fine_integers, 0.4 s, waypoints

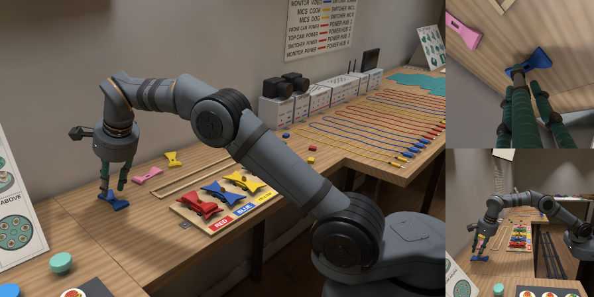R 712 282 909, 40 1 -92, -92 -3 -40, 36. Base. Camera -52 613 1383, 65 -63 -43, -69 -72 0
71171,28169,90874,-20260,19628,-4028,3622,0,0,0

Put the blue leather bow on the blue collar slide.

71197,28015,88116,-20282,19636,-4044,3620,-4,19,-1
